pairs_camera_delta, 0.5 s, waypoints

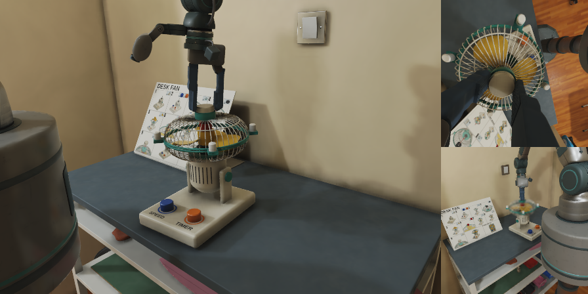R -60 -101 836, -7 95 31, -98 0 -21, 44. Base. Camera 464, -4 -94 -33

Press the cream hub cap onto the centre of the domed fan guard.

position x=+0 y=-2 z=-1 rotation rx=-0.2 ry=-0.2 rz=+0.4 grip=+26 | base forward=+0 left=+0 turn_left=+0.0
